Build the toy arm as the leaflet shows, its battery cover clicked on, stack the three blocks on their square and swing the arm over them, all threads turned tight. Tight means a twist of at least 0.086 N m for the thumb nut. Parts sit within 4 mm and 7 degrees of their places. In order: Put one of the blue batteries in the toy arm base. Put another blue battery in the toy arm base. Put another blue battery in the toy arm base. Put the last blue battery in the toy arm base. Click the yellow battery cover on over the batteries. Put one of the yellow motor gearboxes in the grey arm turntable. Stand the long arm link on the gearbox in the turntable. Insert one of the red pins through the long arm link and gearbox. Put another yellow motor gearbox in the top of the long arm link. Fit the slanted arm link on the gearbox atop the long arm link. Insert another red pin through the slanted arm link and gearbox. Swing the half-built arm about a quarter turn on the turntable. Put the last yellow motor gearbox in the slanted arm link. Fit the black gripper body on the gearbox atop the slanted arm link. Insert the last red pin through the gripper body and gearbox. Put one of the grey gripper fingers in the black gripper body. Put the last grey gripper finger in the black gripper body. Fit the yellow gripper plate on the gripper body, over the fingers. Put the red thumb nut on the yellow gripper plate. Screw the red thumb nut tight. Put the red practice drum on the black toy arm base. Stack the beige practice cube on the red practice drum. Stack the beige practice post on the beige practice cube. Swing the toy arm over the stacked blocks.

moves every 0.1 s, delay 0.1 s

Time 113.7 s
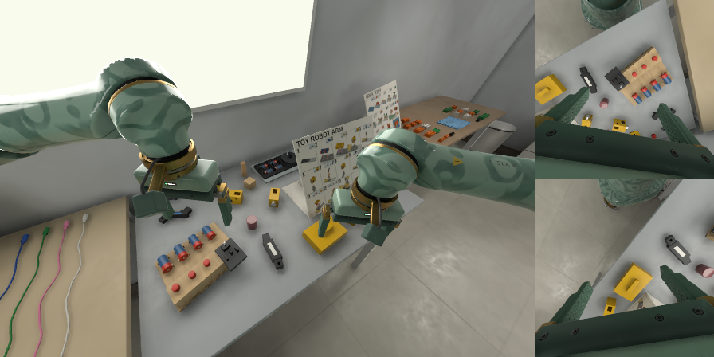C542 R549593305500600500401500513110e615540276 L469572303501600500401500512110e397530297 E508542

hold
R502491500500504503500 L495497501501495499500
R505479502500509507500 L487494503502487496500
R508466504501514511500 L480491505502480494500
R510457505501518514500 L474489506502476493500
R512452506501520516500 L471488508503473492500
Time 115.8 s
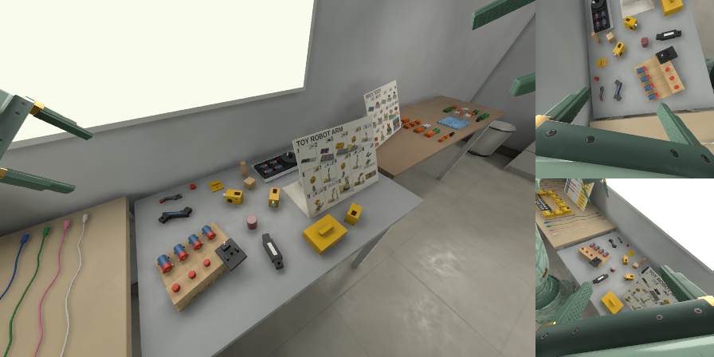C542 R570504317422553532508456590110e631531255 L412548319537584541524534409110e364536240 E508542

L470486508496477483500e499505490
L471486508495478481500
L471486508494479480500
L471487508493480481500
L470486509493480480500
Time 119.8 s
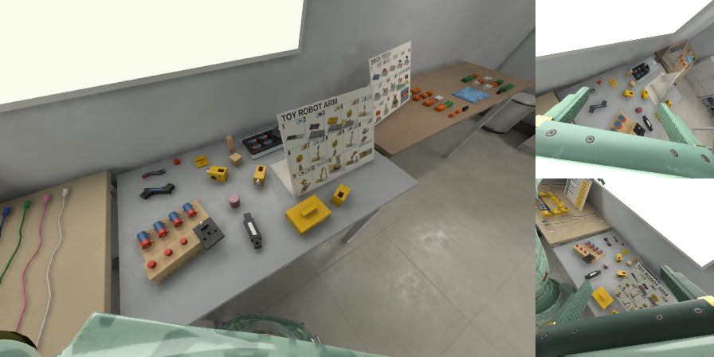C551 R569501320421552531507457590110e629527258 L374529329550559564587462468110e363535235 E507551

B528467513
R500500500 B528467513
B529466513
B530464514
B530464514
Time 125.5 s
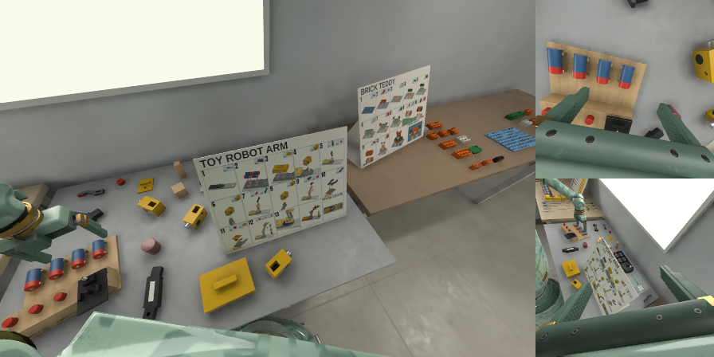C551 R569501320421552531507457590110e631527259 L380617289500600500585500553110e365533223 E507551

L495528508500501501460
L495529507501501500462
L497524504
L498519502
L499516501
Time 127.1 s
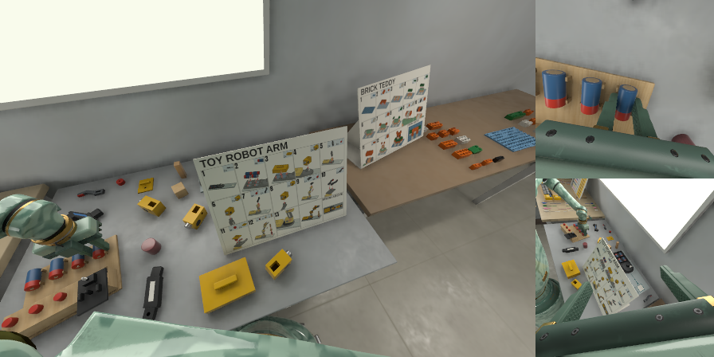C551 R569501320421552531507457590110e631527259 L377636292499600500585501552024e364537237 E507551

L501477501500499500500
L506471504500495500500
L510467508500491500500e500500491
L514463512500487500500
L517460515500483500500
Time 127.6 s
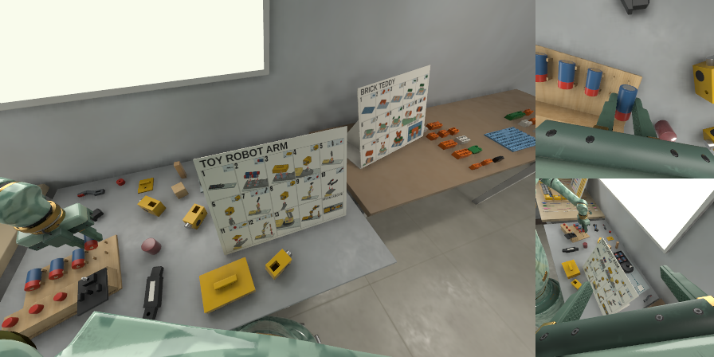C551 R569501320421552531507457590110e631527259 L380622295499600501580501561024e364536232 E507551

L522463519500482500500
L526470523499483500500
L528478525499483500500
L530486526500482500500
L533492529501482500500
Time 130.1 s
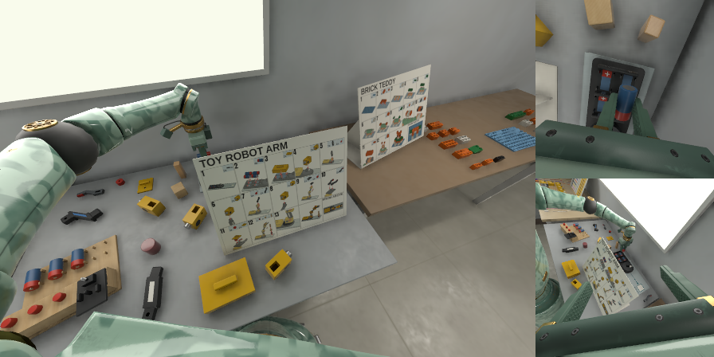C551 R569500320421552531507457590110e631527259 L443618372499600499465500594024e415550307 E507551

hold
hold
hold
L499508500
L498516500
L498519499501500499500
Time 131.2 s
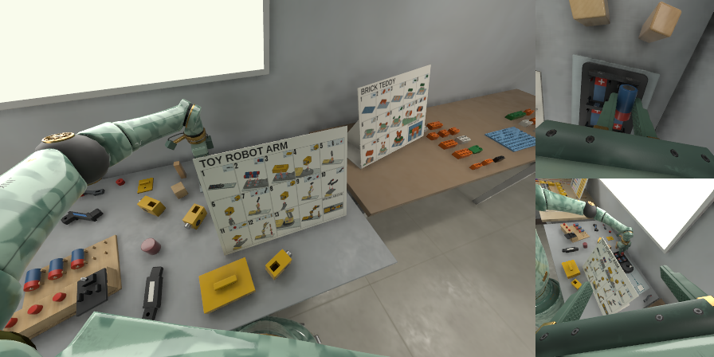C551 R569500320421552531507457590110e631527259 L442629372500600500466500594024e416556306 E507551

L500508499
L500508499
hold
hold
hold
L500502499500500500510
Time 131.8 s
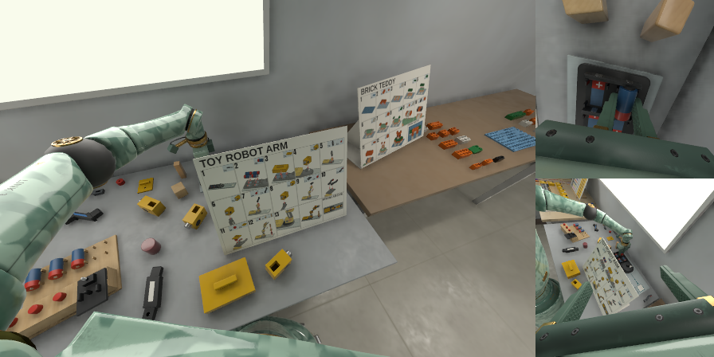C551 R569500320421552531507457590110e631527260 L442632372500600500466500594024e418558306 E507551

L500502499500500500508
L500501500
hold
hold
hold
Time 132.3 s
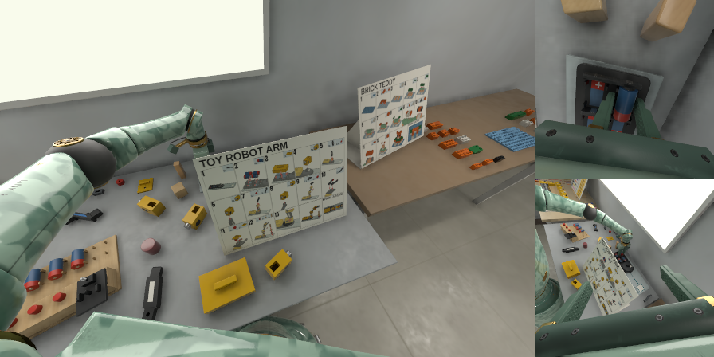C551 R569500320421552531507457590110e631527259 L442633372500600500466500594032e418558306 E507551

hold
L500486499500500500506
L499474498
L492473491500503500500
L485479481500508500500
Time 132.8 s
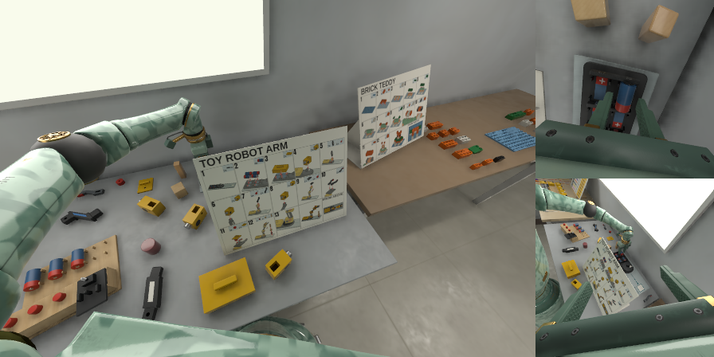C551 R569500320421552531507457590110e631527259 L442626372500600501466499594038e415555306 E507551

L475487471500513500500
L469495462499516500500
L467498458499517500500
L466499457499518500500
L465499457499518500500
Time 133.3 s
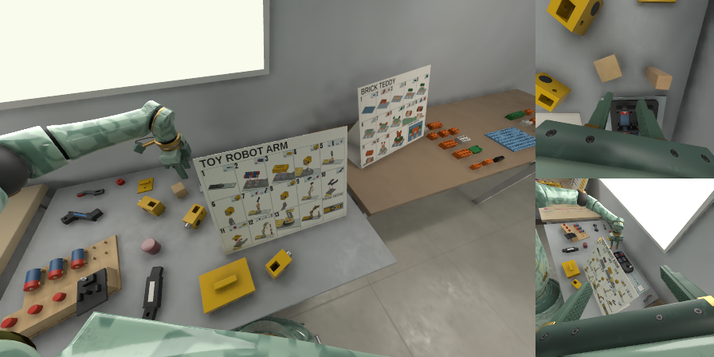C551 R569500320421552531507457590110e631527259 L427621354499600501493499600038e393550294 E507551

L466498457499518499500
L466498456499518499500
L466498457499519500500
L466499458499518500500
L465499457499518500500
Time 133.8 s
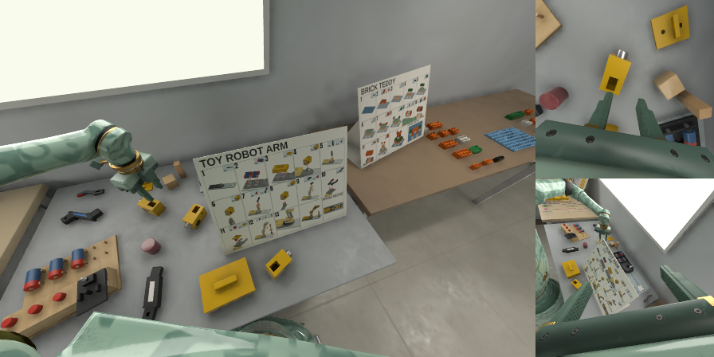C551 R569500320421552531507457590110e631527259 L408620330500600501527499596038e374545272 E507551

L466498458499518500500
L467498458499518500500
L467498458499518500500
L466498458500518500500
L466498458500517500500
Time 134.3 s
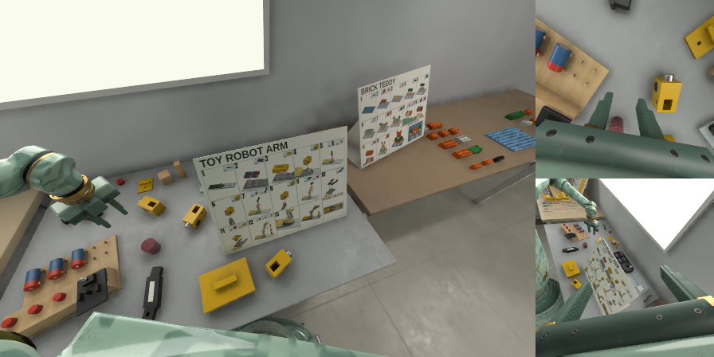C551 R569500320421552531507457590110e631527259 L390619307500600501559499581038e365538247 E507551

L467497459500517500500e500487456
L468498460499517500500e502487457
L471498463500516499500e505487465
L476499469499513500500e505489472
L483499479500509500500
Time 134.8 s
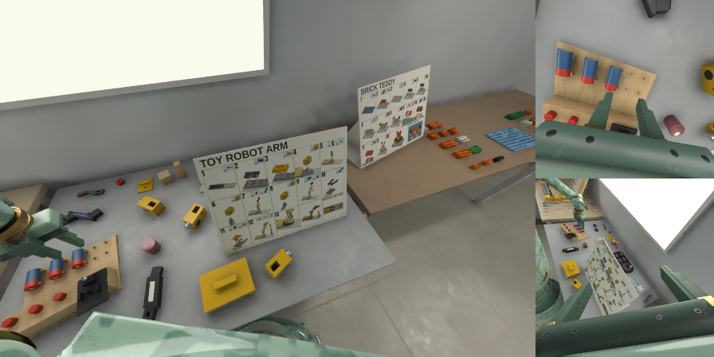C551 R569500320421552531507457590110e631527260 L372618285501600501581499559038e365529223 E507551

L491499490500505500500
hold
hold
hold
L498510503
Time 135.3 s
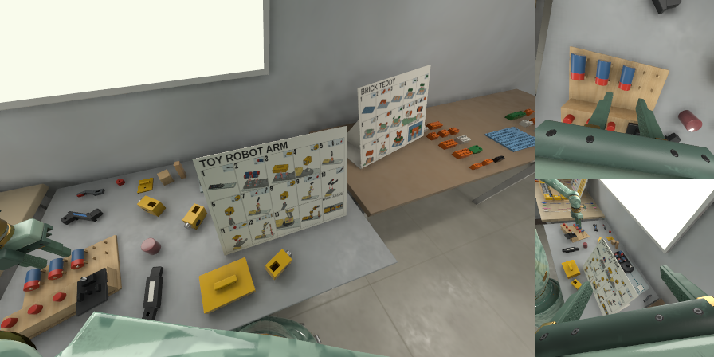C551 R569500320421552531507457590110e631527259 L369618282500600501585499553038e367528218 E507551

L496521506500500501500
L495525508
L495525507500501501500
L497521504
L498517502
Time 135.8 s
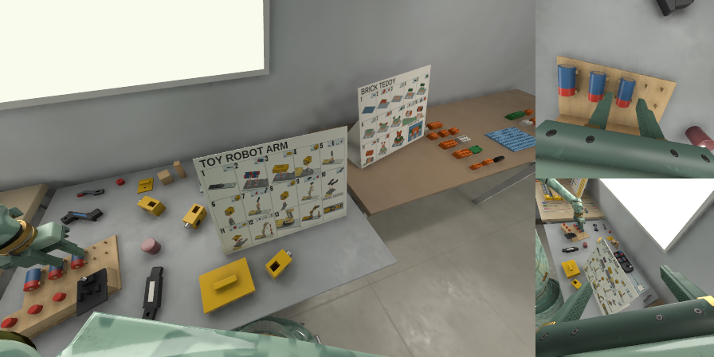C551 R569500320421552531507457590110e631527259 L367630285499600500585500553038e365531226 E507551

L499515501
L500513500
hold
L500501500
hold
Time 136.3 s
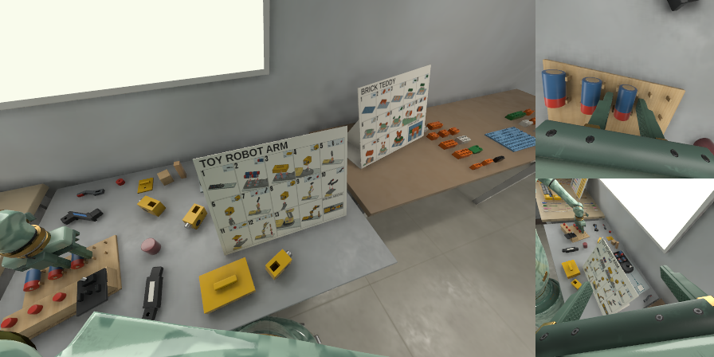C551 R569500320421552531507457590110e631527260 L367636285499600500585501553038e364533231 E507551

hold
L500500500500500500461
hold
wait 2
L500497499
L501488500
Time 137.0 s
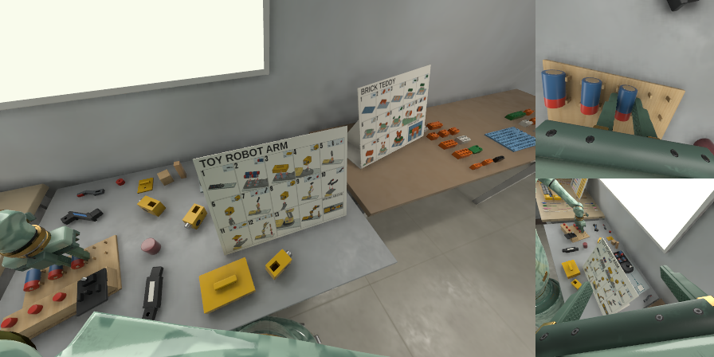C551 R569500320421552531507457590110e631527260 L367636286499600500585501553024e364534231 E507551

L502477502501499500500
L509470508500495500500e501497489
L517467515500490500500
L523466522500487500500
L529466526500485500500
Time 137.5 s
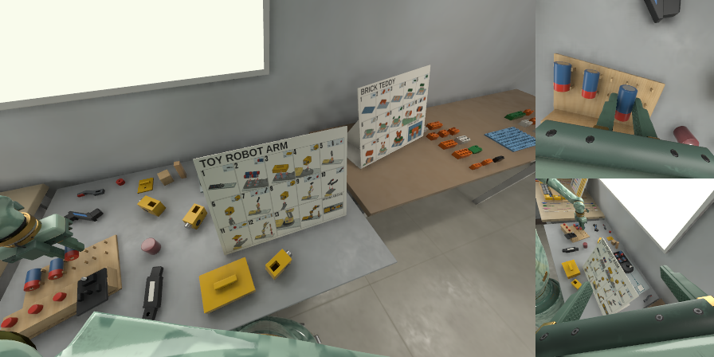C551 R569500320421552531507457590110e631527260 L371624289499600501581500559024e365532227 E507551

L533472530499484500500
L536479533500483500500
L538488535500483500500
L540494537500484500500
L540497537500484500500
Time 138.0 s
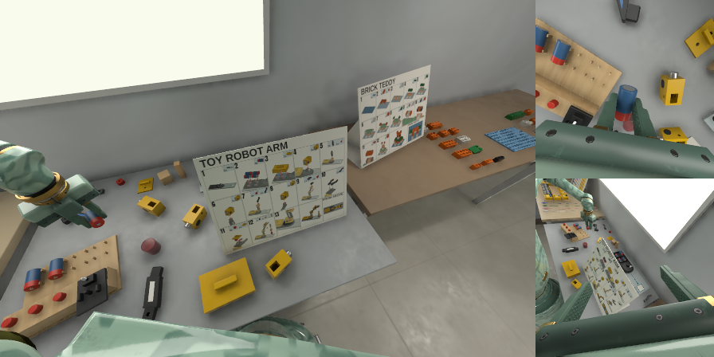C551 R569501320421552531507457590110e631527260 L389610306498600501559501581024e364535241 E507551

L540499536501484500500
L540499537501484500500
L541499537501485500500e520509549
L540500536501485500500e523506547
L539500536501485500500
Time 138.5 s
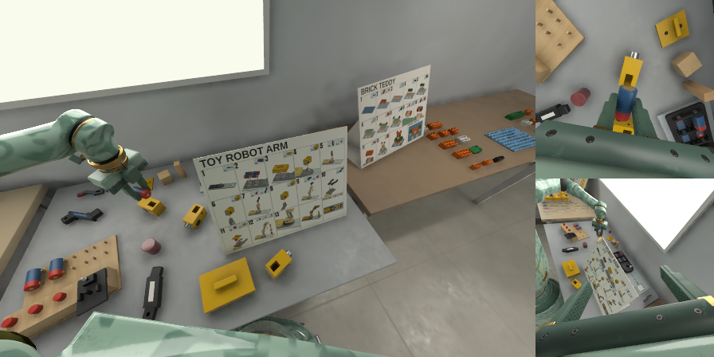C551 R569501320421553531507457590110e631527259 L411610327498600500531501595024e372543268 E507551

L540500536500484500500
L541499537501484500500
L541500537501484500500
L540502536501484500500
L538507535501484500500
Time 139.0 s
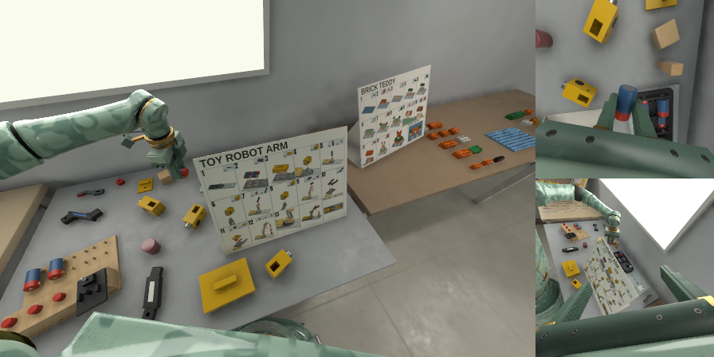C551 R569500320421553531507457590110e631527259 L434610347498600499501501600024e389547292 E507551

L537512535501484500500
L534519532501485500500
L531523529502486500500
L524520522502489500500
L516515515501493500500
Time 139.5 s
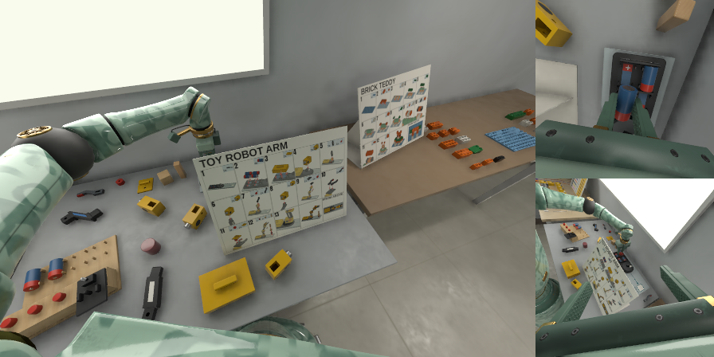C551 R569500320421553531507457590110e631527259 L454618366499600499471501596024e415553307 E507551

L507508507501497500500
L501502502501499500500
hold
hold
hold
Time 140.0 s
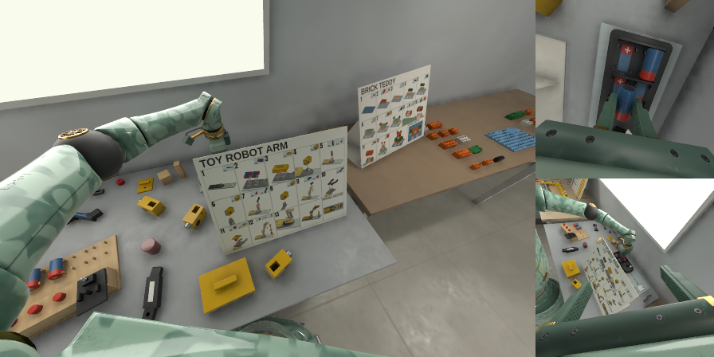C551 R569500320421552531507457590110e631527259 L458622370499600500465500594024e423556309 E507551

hold
L496502510501500499500
L493506519501501498500
L494509517
L496511511
L498511505
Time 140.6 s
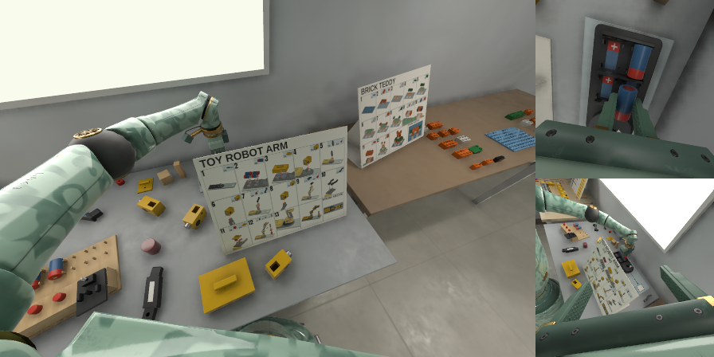C551 R569500320421552531507457590110e631527259 L456625376501600500466501594024e429556310 E507551

L499509501501500500500
L500508500
L500508500
L500508500
L500508499
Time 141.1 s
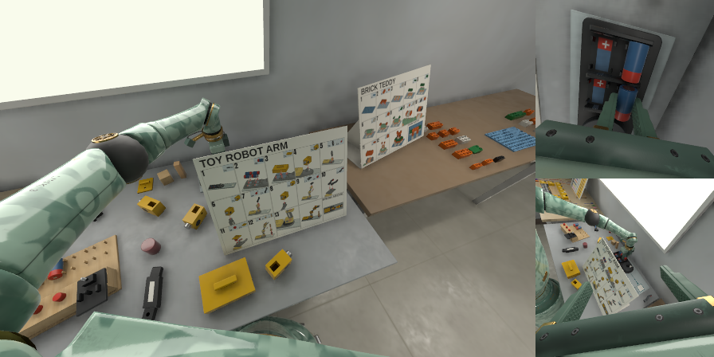C551 R569500320421552531507457590110e631527259 L455631377501600501466500594024e433559310 E507551

hold
hold
L500501500
hold
hold
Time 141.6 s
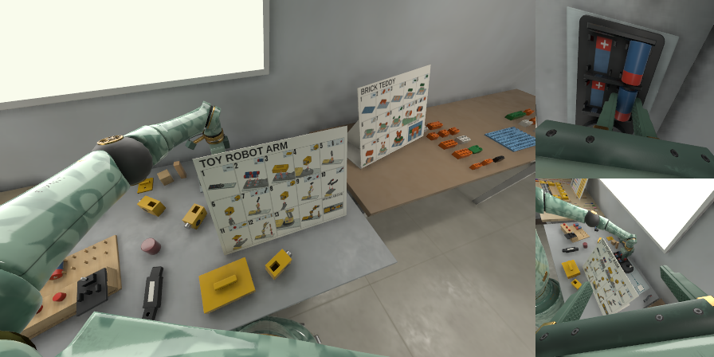C551 R569500320421552531507457590110e631527260 L455632377500600501466500594024e434560310 E507551

L500501500500500500510
L500501500500500500508
hold
hold
hold
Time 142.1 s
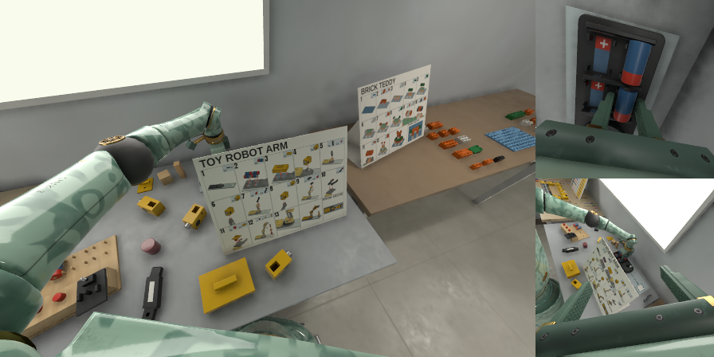C551 R569500320421552531507457590110e631527259 L455633377500600500466500594034e435560309 E507551

hold
hold
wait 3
E502500
E517499
E545496
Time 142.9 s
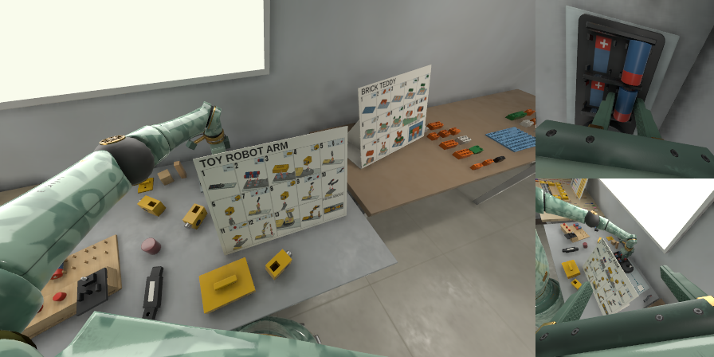C551 R569500320421552532508457590110e631527259 L456633377500600501466500594032e435560310 E507551

E579493
E608491
E628489
E633489
E624490
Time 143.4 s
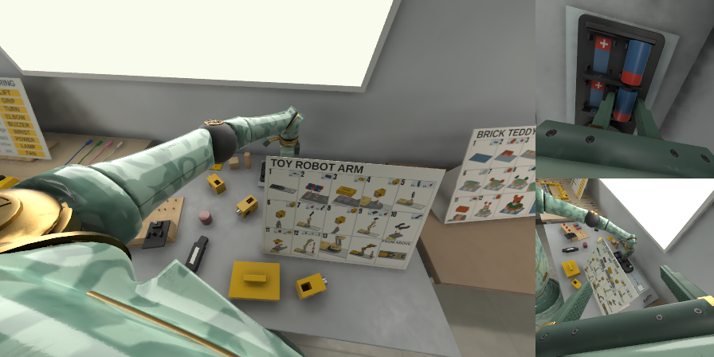C549 R604501276446552566550457575110e628528193 L532634381501600500516500599032e482561332 E536549

E602492
E569494
hold
hold
hold
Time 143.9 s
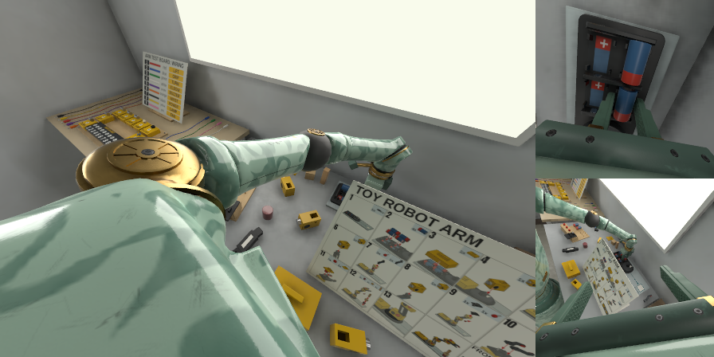C547 R613502228479552583578457546110e600529142 L594634354501600500557500582032e527562331 E561547

hold
hold
hold
L499497500500500500506
L499486500
L497475501
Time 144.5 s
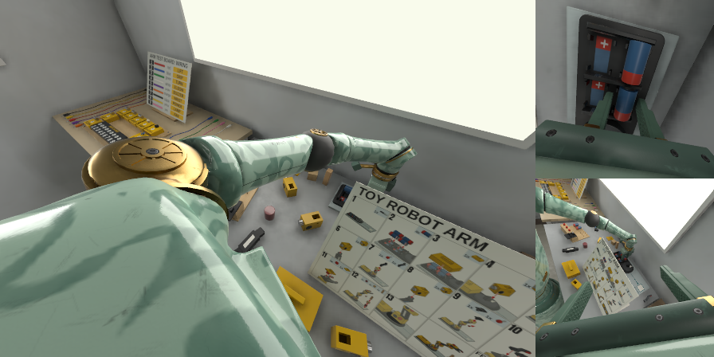C547 R613502227480552583578457546110e599529142 L595633353501600500557500582038e528561331 E562547

L487474502500504500500
L475480504500507500500
L461489506499511500500
L451495507499514500500
L446498507499514501500
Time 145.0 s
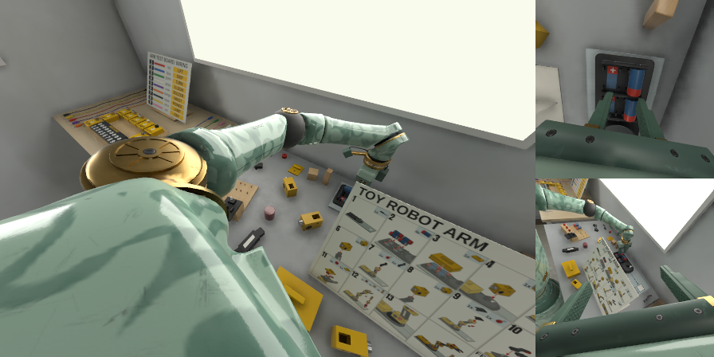C547 R613502227480552583578457546110e599529141 L582623355501600501568499574038e513556346 E562547

L445499507499515501500
L446499508499515501500
L446499508499515501500
L446499508499515501500
L446498508499515500500
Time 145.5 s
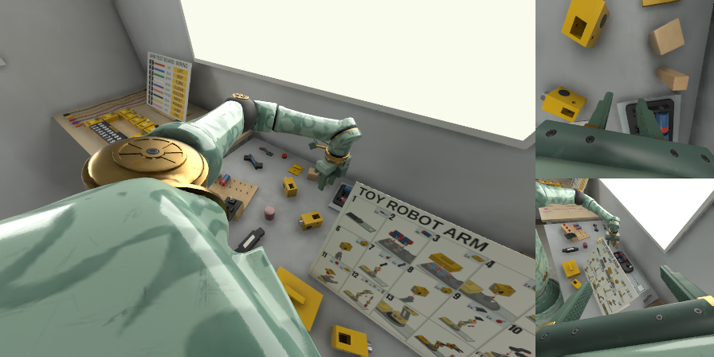C547 R613502227480552583578457546110e599529141 L553622359501600500585499552038e484553358 E562547

L446498508499515500500
L446499508500515501500
L447499508500515501500
L446498508499515501500
L447498507499515500500
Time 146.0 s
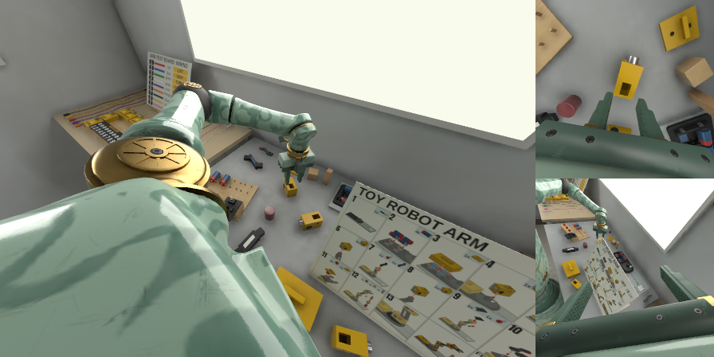C547 R613502227480552583578457546110e599529142 L523621363501600500597499526038e456547358 E562547

L447498508500515500500
L447499508500514501500
L448499508499514501500
L448498508499515500500
L447498508500514500500
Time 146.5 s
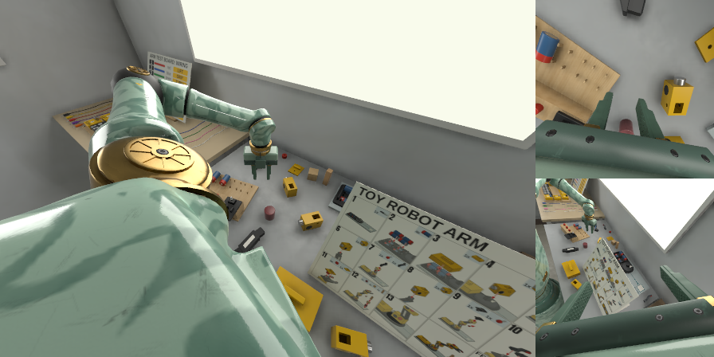C547 R613502227480552583578457546110e599529142 L494621368500600499600500497038e433537350 E562547

L447498507500514500500e469483476
L448498507500515500500e471486475
L449498508500514500500
L452499507500513500500
L461499506500511500500
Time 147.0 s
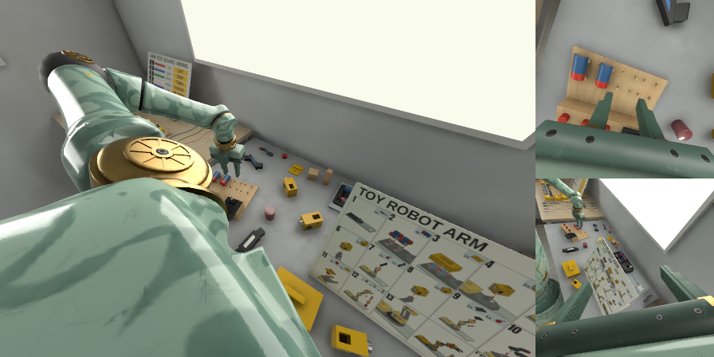C547 R613502227480552583578457546110e599529142 L466620372501600500596499470038e417528337 E562547

L473498504500508501500
L487499502
L496500501
L499500500500500500500
hold
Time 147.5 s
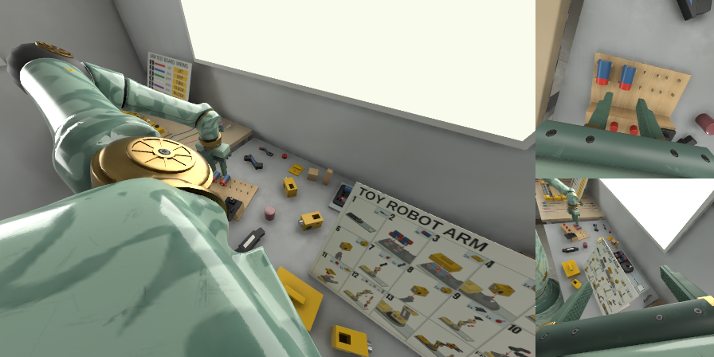C547 R613502227480552583578457546110e599529141 L456620374500600499592500461038e413524332 E562547

hold
L502510504
L504520508501500500500
L505524509
L504524508
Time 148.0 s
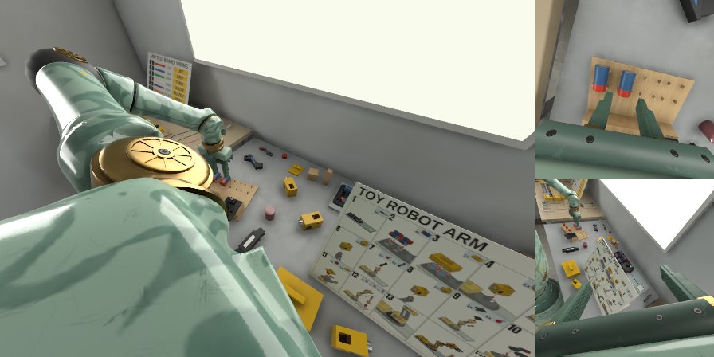C547 R613502227480552583578457546110e599529142 L457625375500600500592500461038e415526335 E562547

L502521505501500500500
L501517503e505510506
L500514501
L500512500
L500507500
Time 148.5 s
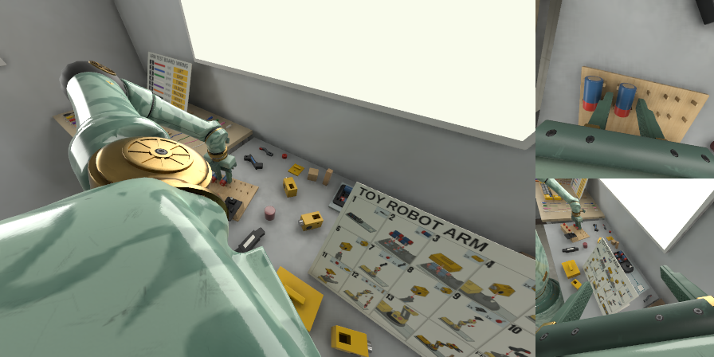C547 R613502227480552583578457546110e599529141 L458636378500600501592500461038e420532340 E562547

hold
hold
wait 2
L500500500500500500461
hold
hold
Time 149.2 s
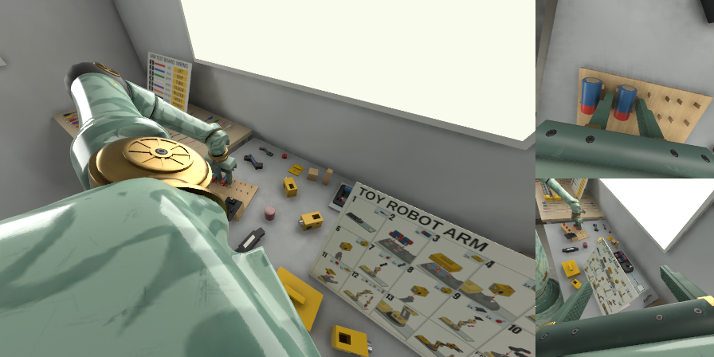C547 R613502227480552583578457546110e599529141 L458638378500600501592500461025e420532341 E562547

hold
L500493499
L501483499
L505475498500503500500
L512472497500508500500
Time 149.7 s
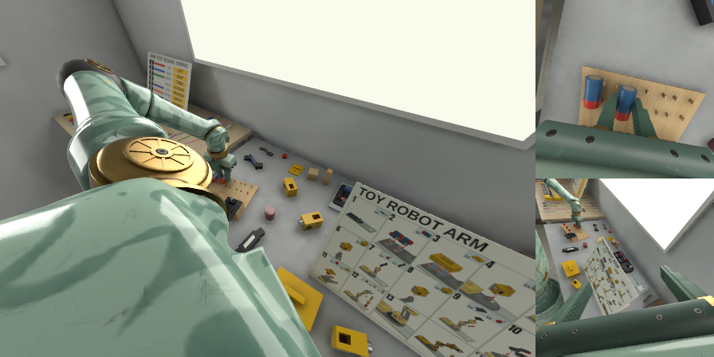C547 R613502227480552583578457546110e599529141 L458633378500600501592500460024e419531340 E562547

L520471495500512500500
L528470494500515499500
L533471493499517500500
L537474492499518500500
L539480491500518500500
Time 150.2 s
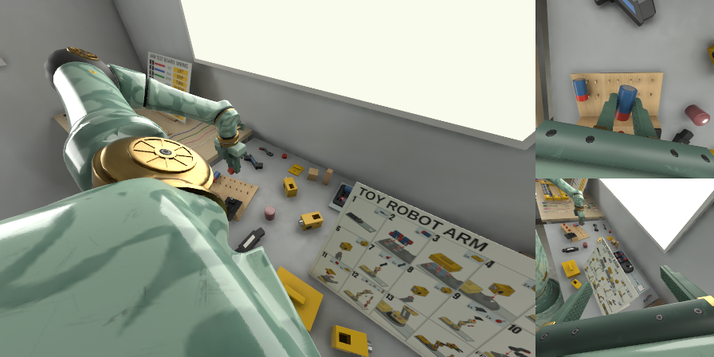C547 R613502227480552583578457546110e599529142 L473617375500600501578500437024e419527339 E562547

L538487491500518500500e513511513
L539493491499517499500
L543496491500518499500
L544498490500518500500
L545499489500517500500
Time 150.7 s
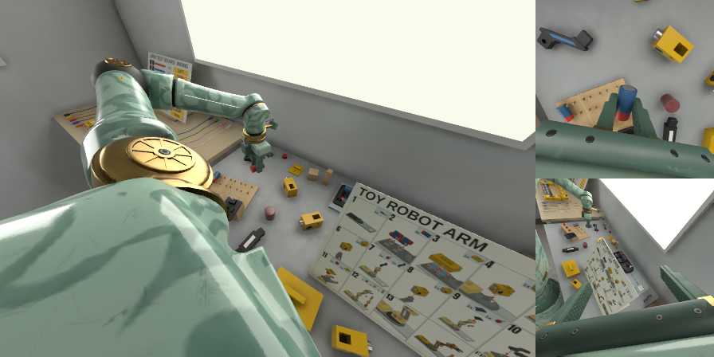C547 R614502227480552583578457546110e599529141 L495612370501600501552500415024e428533347 E562547

L545500490500517499500
L545500490500518499500
L545499490500518500500
L545499489500517500500
L545500489500517499500
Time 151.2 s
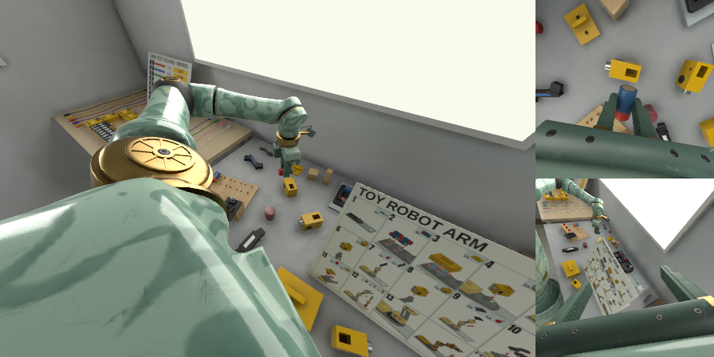C547 R614502227480553583578457546110e599529141 L518612365501600500524500403024e447543356 E562547

L545500490500518499500
L544500490500518500500
L544499490501517500500
L543500490501517499500
L540503491500518499500
